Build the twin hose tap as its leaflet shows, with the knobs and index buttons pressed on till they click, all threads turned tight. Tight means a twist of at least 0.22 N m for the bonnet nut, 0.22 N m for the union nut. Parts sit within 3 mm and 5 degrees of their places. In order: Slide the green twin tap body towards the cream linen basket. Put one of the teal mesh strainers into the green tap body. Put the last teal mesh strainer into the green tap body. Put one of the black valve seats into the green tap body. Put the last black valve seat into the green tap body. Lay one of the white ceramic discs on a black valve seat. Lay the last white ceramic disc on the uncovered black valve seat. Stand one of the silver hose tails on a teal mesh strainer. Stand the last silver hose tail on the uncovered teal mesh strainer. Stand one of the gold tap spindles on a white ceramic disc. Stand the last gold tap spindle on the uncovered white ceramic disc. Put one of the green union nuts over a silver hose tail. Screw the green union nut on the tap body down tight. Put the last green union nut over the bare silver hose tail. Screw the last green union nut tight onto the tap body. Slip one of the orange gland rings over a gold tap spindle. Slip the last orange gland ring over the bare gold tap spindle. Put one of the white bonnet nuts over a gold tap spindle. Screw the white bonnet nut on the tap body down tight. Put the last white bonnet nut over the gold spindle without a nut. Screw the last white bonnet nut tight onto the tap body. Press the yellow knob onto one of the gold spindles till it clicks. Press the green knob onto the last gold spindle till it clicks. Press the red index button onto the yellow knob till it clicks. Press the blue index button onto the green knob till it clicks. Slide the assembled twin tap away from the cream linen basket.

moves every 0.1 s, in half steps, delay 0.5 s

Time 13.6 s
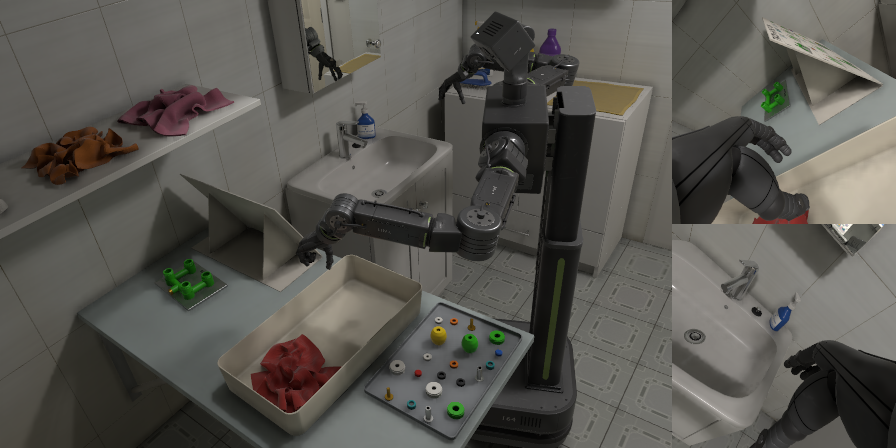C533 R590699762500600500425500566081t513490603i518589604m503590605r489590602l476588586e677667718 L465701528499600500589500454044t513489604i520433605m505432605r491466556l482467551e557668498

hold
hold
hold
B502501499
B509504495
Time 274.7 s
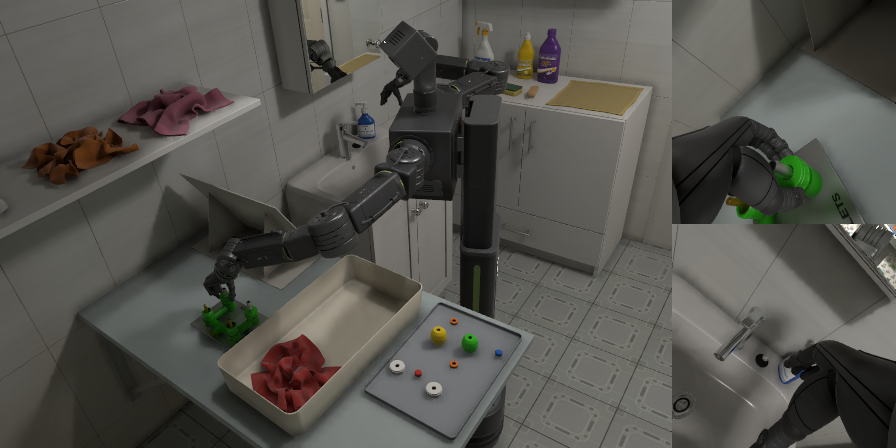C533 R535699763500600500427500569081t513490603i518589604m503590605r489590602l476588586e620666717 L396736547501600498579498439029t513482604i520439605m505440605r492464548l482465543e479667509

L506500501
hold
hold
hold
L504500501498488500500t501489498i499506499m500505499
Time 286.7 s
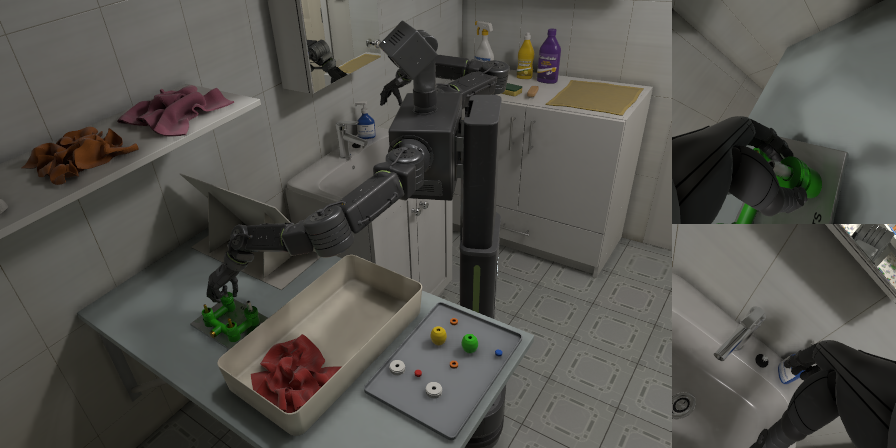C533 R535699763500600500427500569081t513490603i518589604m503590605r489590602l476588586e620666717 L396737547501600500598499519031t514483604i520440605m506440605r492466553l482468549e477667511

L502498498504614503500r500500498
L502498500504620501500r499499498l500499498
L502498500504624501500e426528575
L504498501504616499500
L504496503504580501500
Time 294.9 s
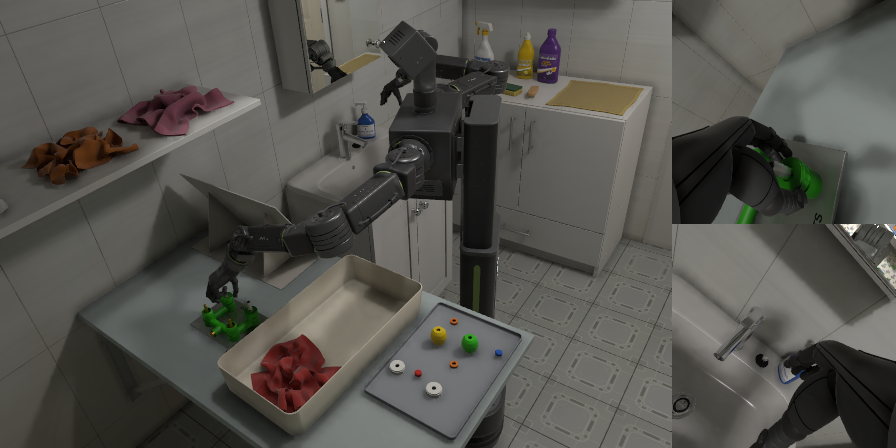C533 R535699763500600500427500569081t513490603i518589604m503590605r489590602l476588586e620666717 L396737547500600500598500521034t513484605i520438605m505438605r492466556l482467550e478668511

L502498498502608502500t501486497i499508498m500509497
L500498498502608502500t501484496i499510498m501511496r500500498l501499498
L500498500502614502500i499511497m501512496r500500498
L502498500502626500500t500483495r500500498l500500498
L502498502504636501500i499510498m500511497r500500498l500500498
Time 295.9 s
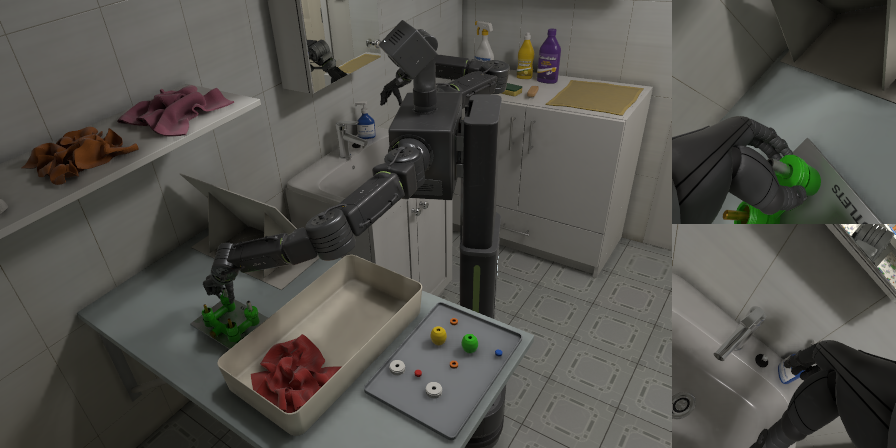C533 R535699764500600500427500569081t513490603i518589604m503590605r489590602l476588586e620665717 L396737546501600497564497423030t514481605i520439605m505439605r492466551l483466546e477670512

hold
hold
L504496501500488500500t501489498i499505499m500506498
L504494503500474500500t500498500i500501500m500501500e520488471
L504494501500442500500t500501500i500499500m500499500
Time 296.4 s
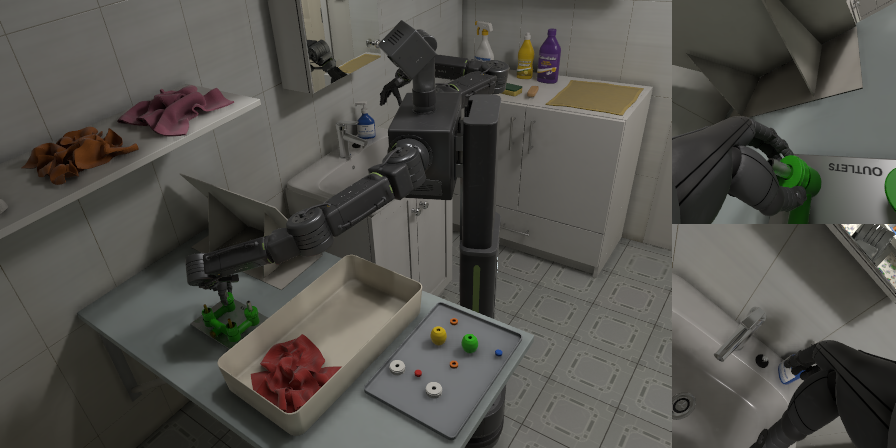C533 R535699763500600500427500569081t513490603i518589604m503590605r489590602l476588586e620665717 L396737547500600500503500400030t513482604i520440605m505440605r492466549l482467544e465675525

L504494501500412500500t501501500i500498500m500498500
L502496498500392500500t501501500i500497500m500498500e568466428
L502498500500384502500t501502500i500497500m500498500
L502498500502384502500t500503500i500497500m500496500
L504498503502388502500i500498500
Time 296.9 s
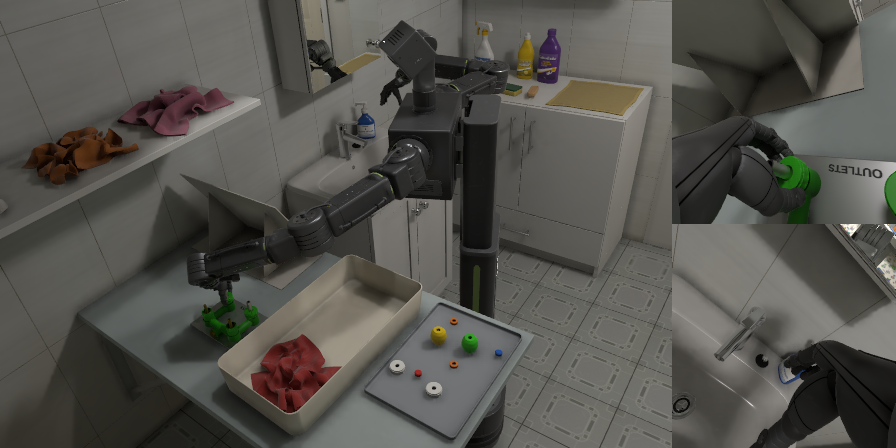C533 R535699763500600500427500569081t513490603i518589604m503590605r489590602l476588586e620666717 L396737547500600500507500400031t512483604i520440605m505439606r492465548l482466543e466675523

L503496505503392505500r500501501l500501501
L501496504501394504500l500500502
L499496504501390504500r500501505l500501503
L496496501501386504500m500501499l500501505
L496494499499406506500
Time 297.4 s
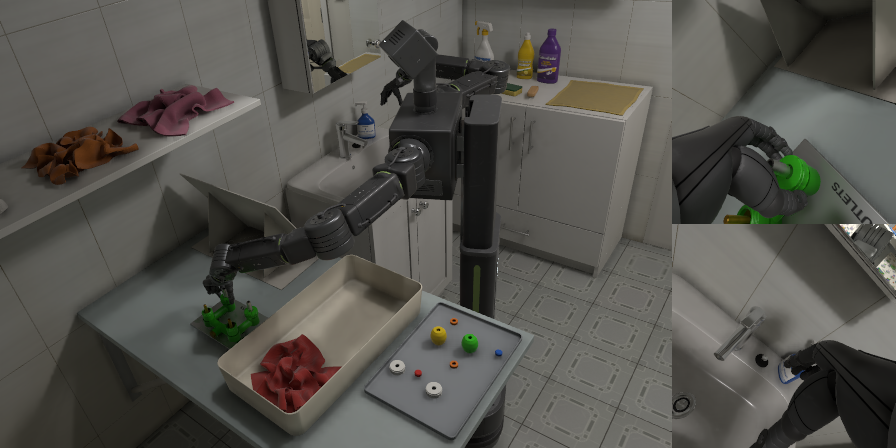C533 R535699763500600500427500569081t513490603i518589604m503590605r489590602l476588586e620665717 L397737546502600498572497430038t512486605i520435605m505435606r492465548l482466543e478668511

L496496497499442506500r500500502l500500503
L498496498497474504500
Lr500500502
L502498498
hold
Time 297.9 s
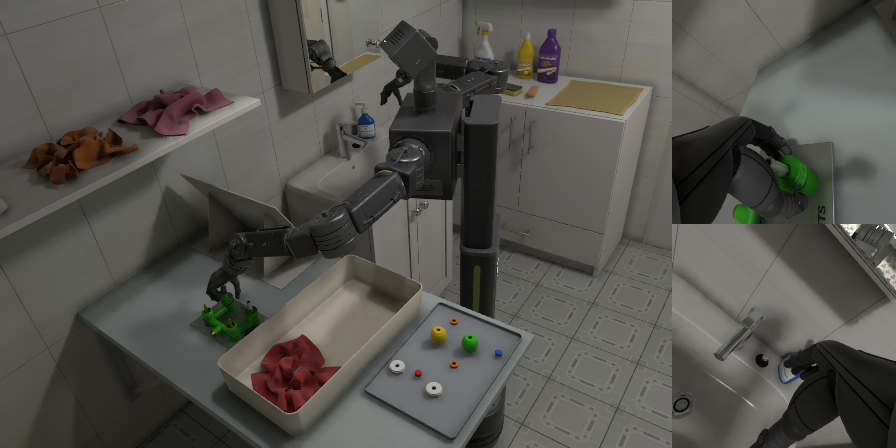C533 R535699763500600500427500569081t513490603i518589604m503590605r489590602l476588586e620665717 L397737547502600500600498502041t512487605i520434605m505433606r492467552l482467547e479667509

Lt501496500i500503500m500503500
L502500498500504498500t501495500i500505500m500504500
L502502498500508498500t500495500i500505500m500504500
L500502498500510498500t500495500i500505500m500504500
L500502498500510500500t500501500i500505500m500499500
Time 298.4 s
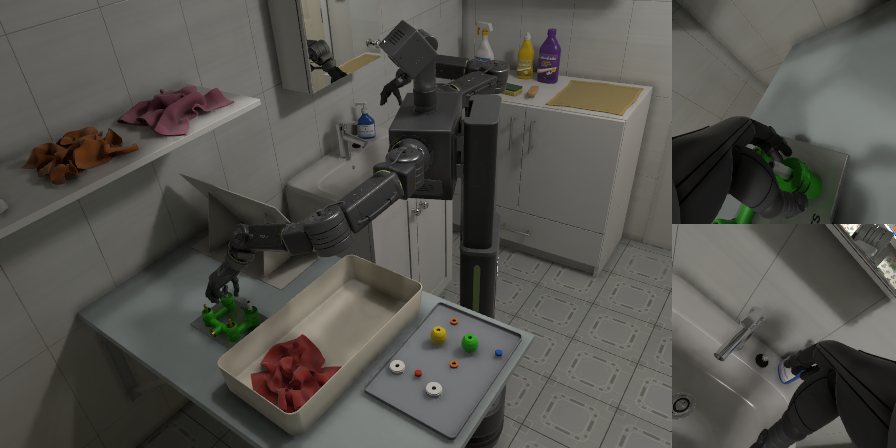C533 R535699763500600500427500569081t513490603i518589604m503590605r489590602l476588586e620665717 L396736547500600500596500528040t512487605i520434605m505434605r492467555l482467550e477667511

L502500498500512500500t500495499i499502500m500501500
L502500498502524500500t501487497i499505499m500505499r499500498l501500498
L504500499502556498500t501485497
L504500499502590498500t500488498r500500497e518494483
L502500498500608500500t499487497i499507498m500506498l500500498
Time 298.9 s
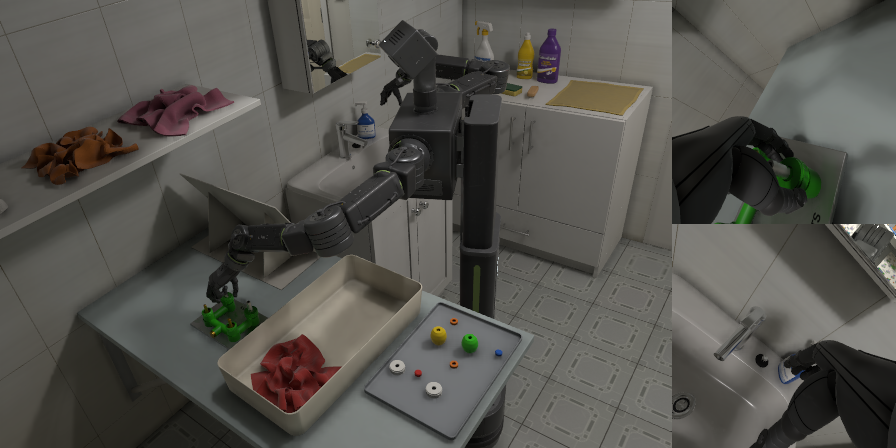C533 R535699763500600500427500569081t513490603i518589604m503590605r489590602l476588586e620665717 L396737547501600500597499524032t513484605i520439606m505438605r492467555l482467550e477667511

L501500496502610502500t500486497i499509498m500508498r500500498
L501500496502610502500t500484496i499511497m500509497r500500498l500500498
L500498498502614502500t500483496r500500498
L500498498504620501500r500500498l501499498
L500498500506628501500r500500498
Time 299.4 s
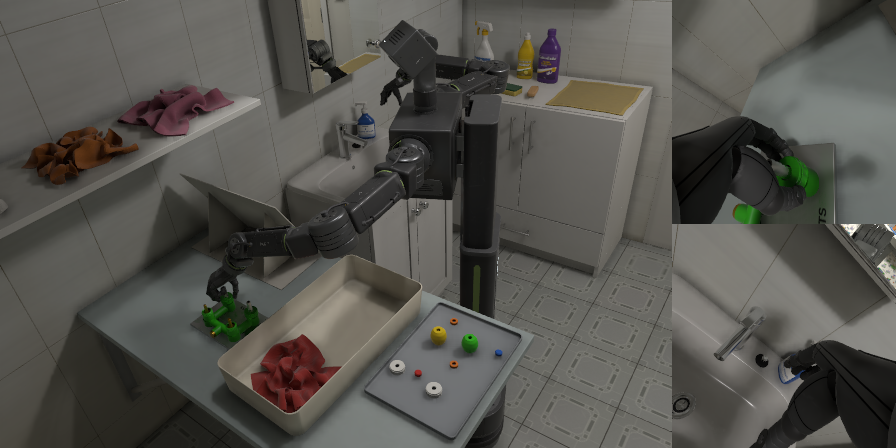C533 R535699763500600500427500569081t513490603i518589604m503590605r489590602l476588586e620665717 L397737547502600500599498488030t513481604i520439606m505438605r492467553l482467548e480667509

L500498500506634501500
L502498502506604501500r500499499l500499499
L504498503506562501500
hold
Lt498483495m500508498r499499499l499500499
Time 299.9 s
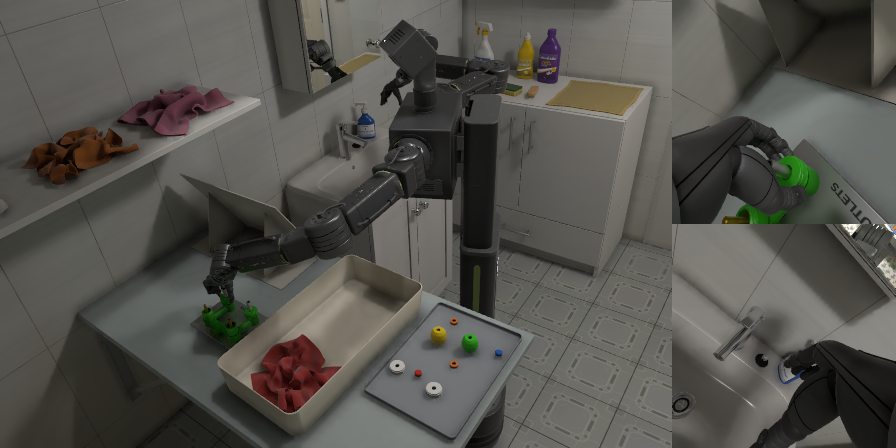C533 R535699764500600500427500569081t513490603i518589604m503590605r489590602l476588586e620665717 L397737547502600498558497419030t514481604i520439605m505438605r492467550l482466545e477669512

Lt498488497i499508499m500506499
Lt498489497i499507499m500505499
Li499506499r500499499
Lt500488497
L500498502e493492505
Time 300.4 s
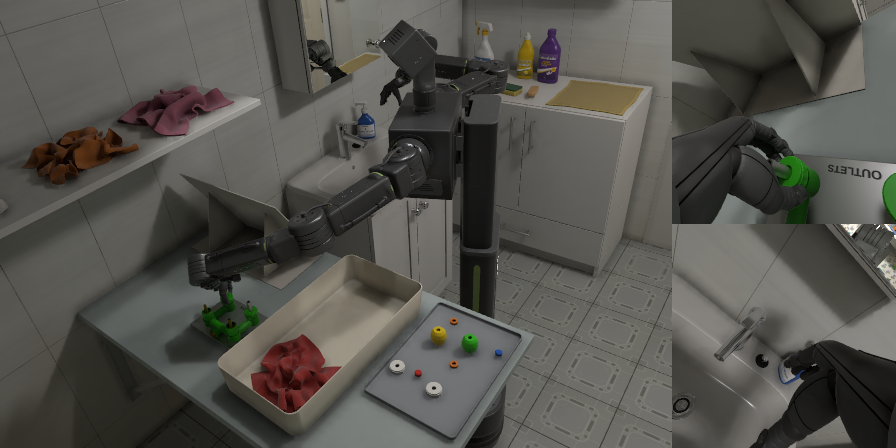C533 R535699763500600500427500569081t513490603i518589604m503590605r489590602l476588586e620665717 L397737547500600500506500400030t514481604i520439605m505438605r492466548l482465544e466675524

Le493492505
Lt500486497r500499500
L500498502t500484496i499507498m500506498
Lt500482496i499508498m500507498
Lt500481495
Li499508498
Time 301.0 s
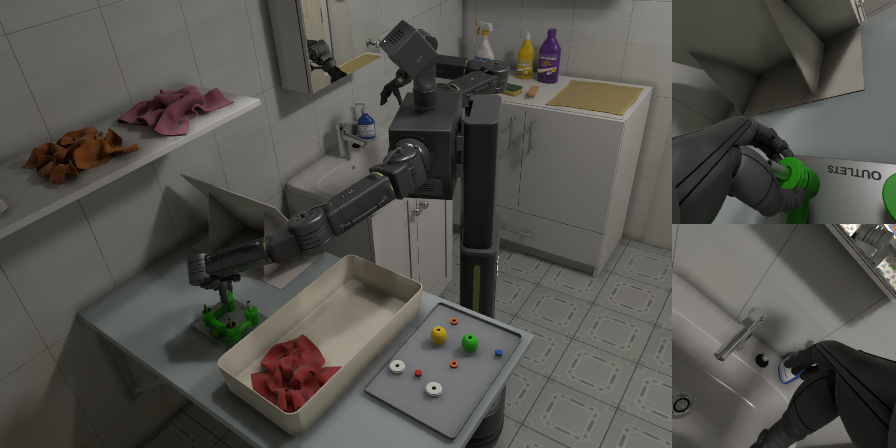C533 R535699763500600500427500569081t513490603i518589604m503590605r489590602l476588586e620665717 L397737547501600500506500400030t512482604i520440605m505439605r491465547l481465543e466675524

L500498502500496500500t500488498i499505499m500504499
L500496502500486500500t500498500i500501500m500501500
L500496502498464502500t500501500i500499500m500499500
L500496502498432502500t500501500i500498500m500498500
L500498498498406502500t500501500i500497500m500497500
L502498498500390502500t500501500i500497500m500497500
L504498499502384502500t501502500
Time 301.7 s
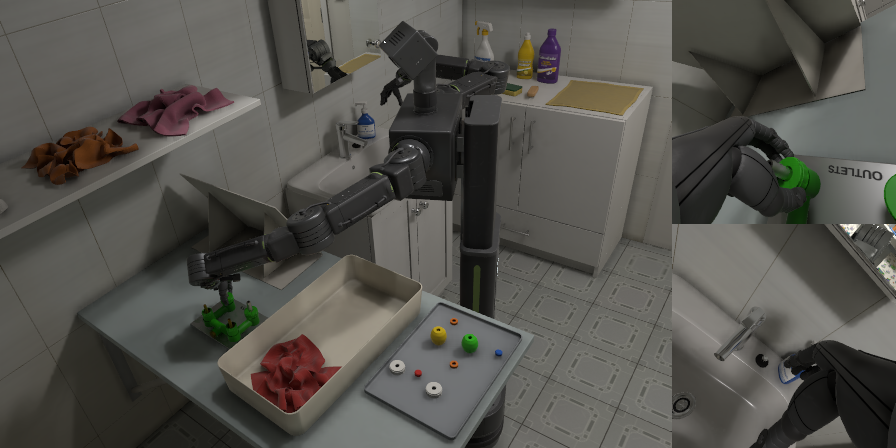C533 R535699763500600500427500569081t513490603i518589604m503590605r489590602l476588586e620666717 L397737547501600500507500400031t513483604i520440605m505439605r491464547l481465543e465674524

L504496503504388503500i500497500m500498500r500500501l500500501e541470461
L503496505503392505500t500501500r500502503l501501503
L503496505503394505500r500502506
L502496502501390504500r500501503l501501504
L498496500501386504500r500500502
